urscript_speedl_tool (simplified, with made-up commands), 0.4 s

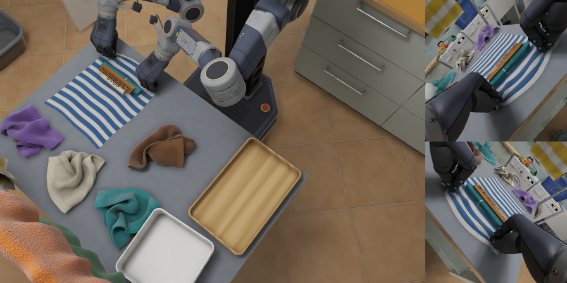R -350 1084 772, -1 100 -3, -34 -3 -94, 0, tips 15 46 123, 21 51 126, 6 46 125, -12 47 122, -27 48 109. L -212 1084 657, -3 100 -2, 83 4 56, 0, tips 12 -47 123, 21 -46 124, 2 -47 125, -13 -47 122, -28 -49 109. Base. Camera 1099, 0 93 37, 100 0 0

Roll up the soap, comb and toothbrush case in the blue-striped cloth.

right: speedl(in_tool([-0.002, 0.007, -0.026, 0.00, 0.00, 0.00]), a=5)
right: rq_move(255)
right: set_thumb([0.000, 0.000, 0.000])
right: set_index([0.000, 0.000, 0.000])
right: set_middle([0.000, 0.000, 0.000])
right: set_ring([0.000, 0.000, 0.000])
right: set_little([0.000, 0.000, 0.000])
left: speedl(in_tool([-0.002, -0.006, -0.025, 0.00, 0.00, 0.00]), a=5)
left: rq_move(255)
left: set_thumb([0.000, 0.000, 0.000])
left: set_index([0.000, 0.000, 0.000])
left: set_middle([0.000, 0.000, 0.000])
left: set_ring([0.000, 0.000, 0.000])
left: set_little([0.000, 0.000, 0.000])
set_base([0.000, 0.000, 0.000])
